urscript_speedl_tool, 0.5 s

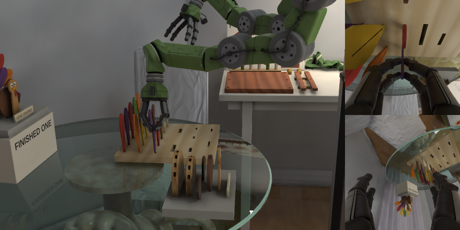R 19 321 1944, -46 83 -32, 57 0 -82, 126, tips 18 -74 147, 18 74 147, -18 74 147, -18 -74 147. L -81 536 1455, -5 93 -35, 99 0 -14, 0, tips 18 8 146, 18 -8 146, -18 -9 146, -18 8 146. Base. Camera 651, -1 32 95, 100 3 0

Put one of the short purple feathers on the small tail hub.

speedl(in_tool([0.000, 0.000, 0.000, 0.00, 0.00, 0.00]), a=5) # right
rq_move(0) # right
set_thumb([0.000, 0.000, 0.000]) # right
set_index([0.000, 0.000, 0.000]) # right
set_middle([0.000, 0.000, 0.000]) # right
set_ring([0.000, 0.000, 0.000]) # right
speedl(in_tool([-0.159, -0.024, -0.080, 0.00, 0.28, 0.01]), a=5) # left
rq_move(255) # left
set_thumb([0.000, 0.000, 0.000]) # left
set_index([0.000, 0.000, 0.000]) # left
set_middle([0.000, 0.000, 0.000]) # left
set_ring([0.000, 0.000, 0.000]) # left
set_base([0.000, 0.000, 0.000])
